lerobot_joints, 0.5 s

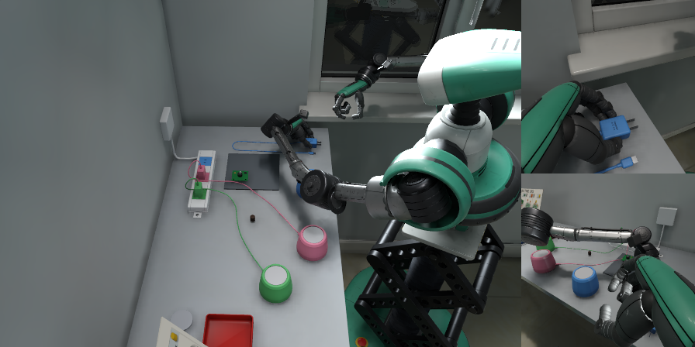R joints 25 79 -26 122 130 -50 -17, 366 -142 1018, -33 58 -75, 70 68 22, 10, tips 18 29 106, 18 65 108, 6 43 74, -10 40 66, -22 39 59. L joints 61 -1 -54 49 87 -68 -22, 498 -145 869, -51 -28 -82, -47 88 -1, 26, tips 15 -25 124, 23 -65 125, 6 -66 125, -10 -40 62, -21 -40 56. Torso joints 272. Base. Camera -39 995 1962, 39 -59 -71, -84 -54 -1
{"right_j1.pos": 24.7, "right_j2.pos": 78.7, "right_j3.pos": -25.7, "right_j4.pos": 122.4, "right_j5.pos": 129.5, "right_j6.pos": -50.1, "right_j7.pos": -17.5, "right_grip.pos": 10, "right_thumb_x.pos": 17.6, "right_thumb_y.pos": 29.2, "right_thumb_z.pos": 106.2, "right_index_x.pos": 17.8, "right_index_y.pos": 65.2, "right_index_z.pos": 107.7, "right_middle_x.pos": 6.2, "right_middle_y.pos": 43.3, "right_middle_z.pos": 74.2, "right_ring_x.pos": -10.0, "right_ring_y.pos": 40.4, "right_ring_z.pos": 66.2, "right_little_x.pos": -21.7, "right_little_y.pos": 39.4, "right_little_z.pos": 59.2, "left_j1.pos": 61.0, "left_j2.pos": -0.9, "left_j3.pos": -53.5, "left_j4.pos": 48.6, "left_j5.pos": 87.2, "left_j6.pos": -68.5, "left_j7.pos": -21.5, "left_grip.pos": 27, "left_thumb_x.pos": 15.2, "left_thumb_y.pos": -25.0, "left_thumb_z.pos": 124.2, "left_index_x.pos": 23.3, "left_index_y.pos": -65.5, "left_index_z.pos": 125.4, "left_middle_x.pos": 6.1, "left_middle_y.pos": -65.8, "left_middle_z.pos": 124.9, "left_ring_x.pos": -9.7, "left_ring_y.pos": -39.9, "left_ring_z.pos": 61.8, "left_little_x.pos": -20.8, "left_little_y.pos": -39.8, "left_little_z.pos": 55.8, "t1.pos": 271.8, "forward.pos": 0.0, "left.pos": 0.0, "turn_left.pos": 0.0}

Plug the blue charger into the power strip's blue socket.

{"right_j1.pos": 24.6, "right_j2.pos": 78.7, "right_j3.pos": -25.7, "right_j4.pos": 122.5, "right_j5.pos": 129.5, "right_j6.pos": -50.0, "right_j7.pos": -17.5, "right_grip.pos": 10, "right_thumb_x.pos": 17.7, "right_thumb_y.pos": 29.0, "right_thumb_z.pos": 106.2, "right_index_x.pos": 17.8, "right_index_y.pos": 64.7, "right_index_z.pos": 107.7, "right_middle_x.pos": 6.1, "right_middle_y.pos": 43.3, "right_middle_z.pos": 74.3, "right_ring_x.pos": -10.0, "right_ring_y.pos": 40.5, "right_ring_z.pos": 65.8, "right_little_x.pos": -21.5, "right_little_y.pos": 39.4, "right_little_z.pos": 58.5, "left_j1.pos": 62.9, "left_j2.pos": 1.3, "left_j3.pos": -54.6, "left_j4.pos": 53.5, "left_j5.pos": 87.8, "left_j6.pos": -69.2, "left_j7.pos": -16.7, "left_grip.pos": 11, "left_thumb_x.pos": 18.1, "left_thumb_y.pos": -55.8, "left_thumb_z.pos": 113.3, "left_index_x.pos": 21.1, "left_index_y.pos": -48.3, "left_index_z.pos": 119.5, "left_middle_x.pos": 6.0, "left_middle_y.pos": -50.4, "left_middle_z.pos": 118.9, "left_ring_x.pos": -9.6, "left_ring_y.pos": -40.8, "left_ring_z.pos": 57.0, "left_little_x.pos": -21.3, "left_little_y.pos": -41.1, "left_little_z.pos": 51.4, "t1.pos": 272.1, "forward.pos": 0.0, "left.pos": 0.1, "turn_left.pos": 0.0}
